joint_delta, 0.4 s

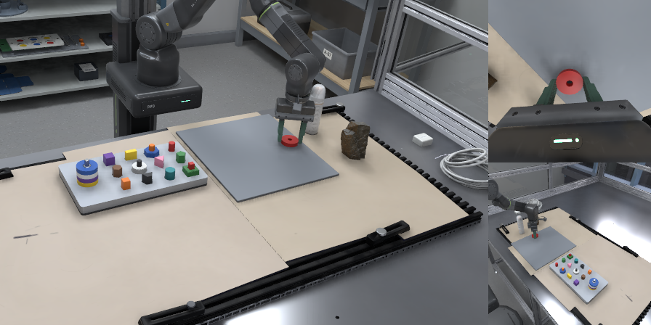R joints -25 51 71 0 57 55, 617 192 863, 0 0 -100, -49 -87 0, 51. Torso joints 435. Base. Camera 1816 -758 1732, -70 47 -54, 49 86 10

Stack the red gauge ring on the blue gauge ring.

R569456533500512431490 B500500500
